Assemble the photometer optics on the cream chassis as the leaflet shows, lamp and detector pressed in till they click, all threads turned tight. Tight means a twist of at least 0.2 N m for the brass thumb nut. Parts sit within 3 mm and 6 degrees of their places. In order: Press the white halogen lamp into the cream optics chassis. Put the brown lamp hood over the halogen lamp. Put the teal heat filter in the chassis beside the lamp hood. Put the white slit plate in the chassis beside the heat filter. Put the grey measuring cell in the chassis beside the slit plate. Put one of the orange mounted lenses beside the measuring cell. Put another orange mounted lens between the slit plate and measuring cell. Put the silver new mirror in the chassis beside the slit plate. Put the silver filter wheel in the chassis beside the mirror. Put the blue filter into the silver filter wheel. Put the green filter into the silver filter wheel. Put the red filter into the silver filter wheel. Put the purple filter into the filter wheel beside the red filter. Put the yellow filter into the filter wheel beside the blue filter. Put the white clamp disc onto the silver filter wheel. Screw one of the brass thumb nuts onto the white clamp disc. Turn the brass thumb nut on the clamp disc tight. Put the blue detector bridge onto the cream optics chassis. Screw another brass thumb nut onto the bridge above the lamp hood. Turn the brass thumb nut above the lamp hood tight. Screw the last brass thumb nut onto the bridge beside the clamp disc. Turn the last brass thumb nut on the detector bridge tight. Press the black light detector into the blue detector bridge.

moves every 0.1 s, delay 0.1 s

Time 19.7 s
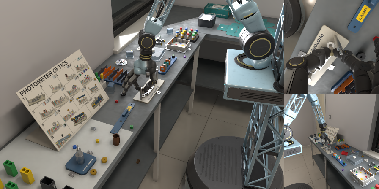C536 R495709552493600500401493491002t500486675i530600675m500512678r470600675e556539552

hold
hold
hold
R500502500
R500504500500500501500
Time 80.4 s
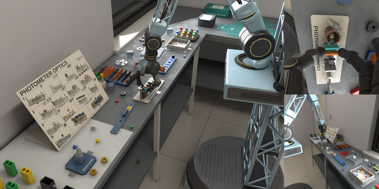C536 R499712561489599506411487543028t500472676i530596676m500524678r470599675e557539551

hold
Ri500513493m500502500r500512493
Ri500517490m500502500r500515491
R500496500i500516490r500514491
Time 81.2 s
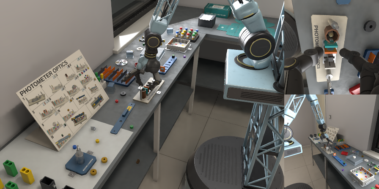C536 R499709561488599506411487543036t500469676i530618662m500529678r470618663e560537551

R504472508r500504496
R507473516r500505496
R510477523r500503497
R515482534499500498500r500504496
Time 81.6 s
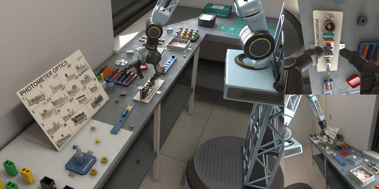C536 R501697564488599506411487543037t500469676i530624657m500529678r470621660e570531553

R519486543
R522490550499499498500
R523495553499499497500
R523498555499500497500
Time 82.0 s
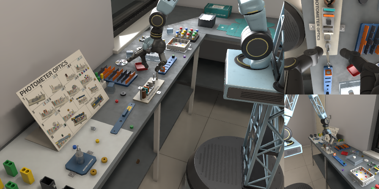C536 R509691581490599505410489542037t500469676i530624657m500529678r470625657e580527561

R523500555499500497500
R523501550
R519504544500500498500
R516510536500500498500
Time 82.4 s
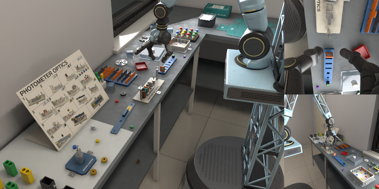C536 R518691603494600503410493542037t500469676i530624657m500529678r470625656e583528572

R512516529500500498500
R508521520500500498500
R505522512
R503520506
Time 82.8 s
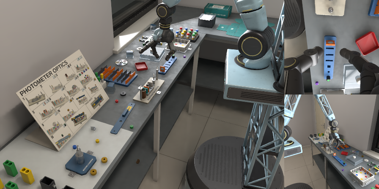C536 R524696615496600502409495542037t500469676i530624657m500529678r470625656e580531580

R502516502500500500500
R501509500
hold
R500500500
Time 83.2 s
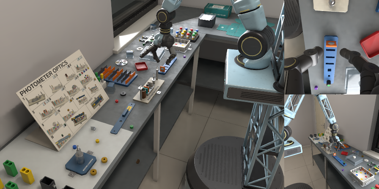C536 R525704618497600501409496542037t500469676i530624657m500529678r470625656e576535585

hold
hold
R500505500
R499513500
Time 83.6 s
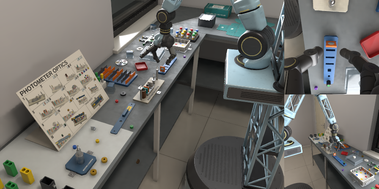C536 R525704618497600502409496542037t500469676i530624657m500529678r470625656e576535585

R499518500
R499518500500501500500
R500515500
R500512500
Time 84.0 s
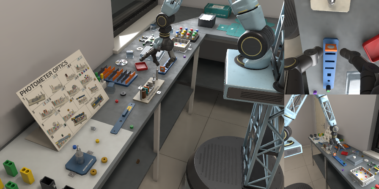C536 R524710618497600502410496543037t500469676i530624657m500529678r470625656e571538588

R500507500
hold
hold
Rt500501500
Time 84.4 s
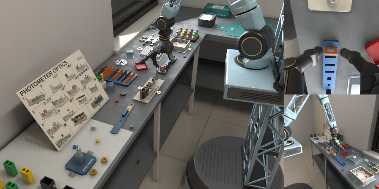C536 R524714618497600502410496543037t500469676i530624657m500529678r470625656e568540589

Rt500504500m500496500
Rt500505500m500495500
Rt500505500
Rt500505500m500495500
Rt500505500m500495500
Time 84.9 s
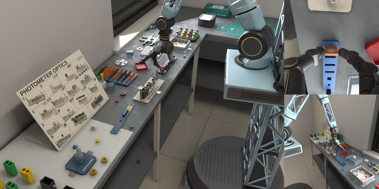C536 R524714618497600502410496543028t500473676i530624657m500525678r470625656e568540589

Rt500501499m500498499r500500501
Rt500505498i500497502m500492497r500496503
Rt500509496i500493506m500485494r500493506
Rt500512496i500493506m500483494r500490509
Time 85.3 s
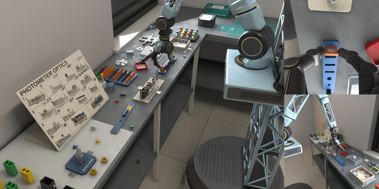C536 R524714618497600502410496543026t500474676i530622659m500524678r470622659e568540589

Ri500492506r500493506
R500497500i500492506r500494504
R500492500i500492506r500495504
R500488500i500492505r500497502
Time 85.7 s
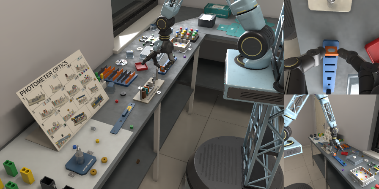C536 R524713618497600502410496543024t500475675i530613666m500523677r470609669e569540589

R500486500i500492505
R500481500i500492505
R500474500i500492504r500498501
R500468499
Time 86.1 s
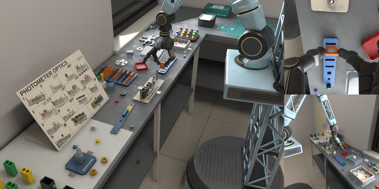C536 R524706618496600502410496543024t500475675i530604672m500523677r470608670e573536586

R499466496i500496502r500497502
R496468490i500495502r500497502
R493472484
R488477474r500499500
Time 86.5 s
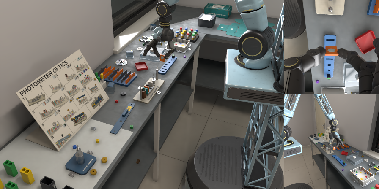C536 R523692615496600502410496543024t500475675i530597675m500523677r470605672e582530578

R484482465
R481488455r500499500
R478493448500499500500r500496502
R478497448
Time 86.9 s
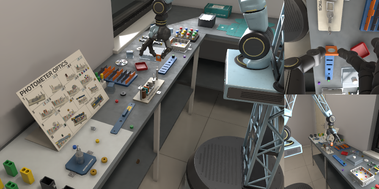C536 R516685599497600502410496543024t500475675i530595676m500523677r470603673e586526569

R479499451r500495502
R482503458
R485507465r500497501
R488514472r500497501
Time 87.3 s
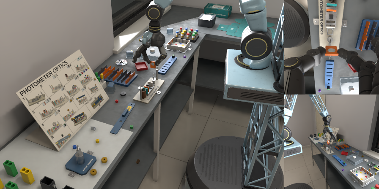C536 R508686579497600503409496542024t500475675i530595676m500523677r470598675e582526562

R490521478
R492528483
R495533488
R498531493
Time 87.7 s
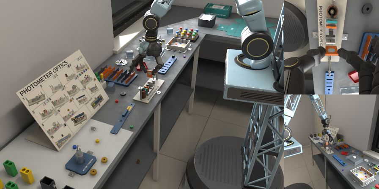C536 R504695570497600502409496542024t500475675i530595676m500523677r470595676e573530560

R499525496
R500519498
R500515500
R500509500
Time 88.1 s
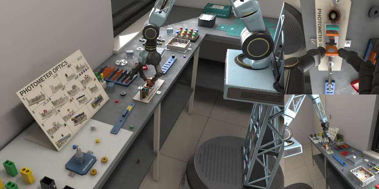C536 R504706569497600502409496542024t500475675i530595676m500523677r470595676e563535560

hold
hold
hold
R500501500502499499500
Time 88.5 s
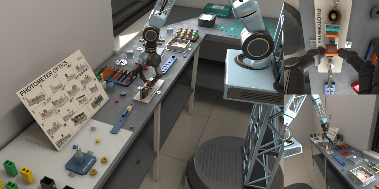C536 R504707569496600502409496542024t500475675i530595676m500523677r470595676e561537560

R500501499505499499500
R499501498506499499500
R499500498506500499500
R499500499506500499500e495502482
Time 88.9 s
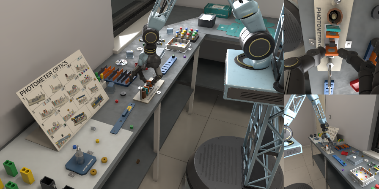C536 R503707568498600507409495541024t500475675i530595676m500523677r470595676e560537555

R499500498506499499500
hold
hold
hold
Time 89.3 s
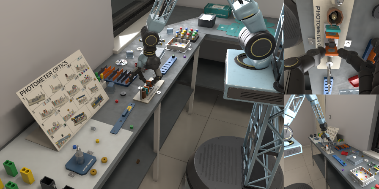C536 R503708568499599514409493540024t500475675i530595676m500523677r470595676e558537549

hold
hold
R500501501499501500500
R501501501498501501500
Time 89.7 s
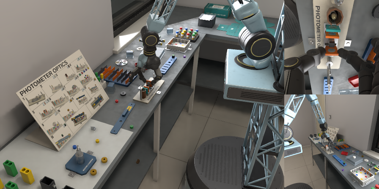C536 R503708568499599514409493540024t500475675i530595676m500523677r470595676e558537549

R501501501497501502500
R501501501497500502500
R501503501
R500504500499500500500
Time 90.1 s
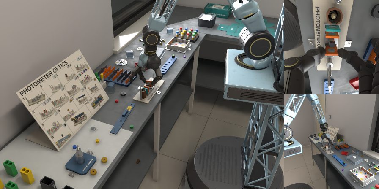C536 R503708569497599511409493541024t500475675i530595676m500523677r470595676e559537552

R500505499499500500500
R500505500
R501505500
R500504500
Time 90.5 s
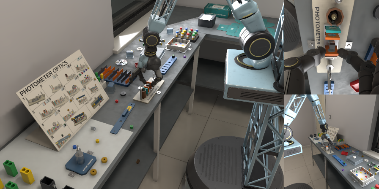C536 R503710569497599510409493541024t500475675i530595676m500523677r470595676e557538553

R500504500
R500504500
hold
hold
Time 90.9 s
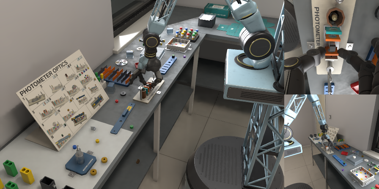C536 R503712568497599510409493541024t500475675i530595676m500523677r470595676e556539553

hold
Rt500505499m500491498
Rt500501500m500499500
Rt500499500m500501500
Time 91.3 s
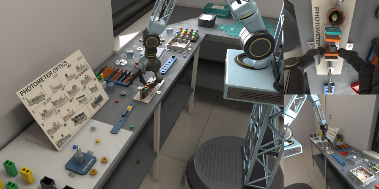C536 R503712568497599510409493541025t500475675i530595676m500523678r470595676e556539553

hold
Rt500499499m500500499
Rt500499500m500501500
Rt500496500m500503500
Rm500503500
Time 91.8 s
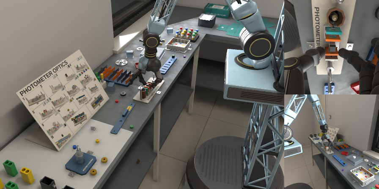C536 R503712568497599510409493541029t500473675i530595676m500526678r470595676e556539553

Ri500505497m500502500r500505497
Ri500516491r500515492
R500497500t500499500i500517491m500501500r500517491
R500492500i500521487r500520487
